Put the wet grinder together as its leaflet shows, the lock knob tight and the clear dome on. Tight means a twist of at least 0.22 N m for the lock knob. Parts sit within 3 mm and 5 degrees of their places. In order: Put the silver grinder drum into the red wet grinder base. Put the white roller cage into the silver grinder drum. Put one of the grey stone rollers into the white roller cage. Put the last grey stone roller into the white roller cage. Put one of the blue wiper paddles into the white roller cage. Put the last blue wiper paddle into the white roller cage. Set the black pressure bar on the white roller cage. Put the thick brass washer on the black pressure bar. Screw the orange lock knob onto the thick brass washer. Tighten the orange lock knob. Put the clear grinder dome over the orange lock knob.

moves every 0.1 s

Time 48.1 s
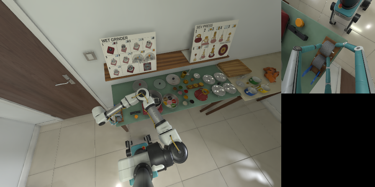C560 R442740318533594508408534478056t500469700i531518699m468518700e504648334

Rt500512497i483490496m518490496
Rt500514496i482489495m519489495
R500498498
R500491499
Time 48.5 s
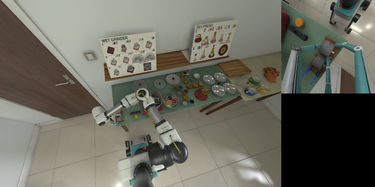C560 R442740318533594508408534478052t500470699i529517699m471517699e504648334

R500482499
R504471501
R511464503
R524457510
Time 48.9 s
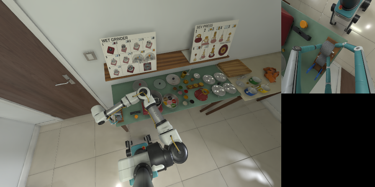C560 R444733318533594508408534478052t500471699i529517699m471518699e507644335

R538455515500501499500e540471513
R549456520500502499500e553470515
R555458522e557462511
R557460523500503499500e560458507
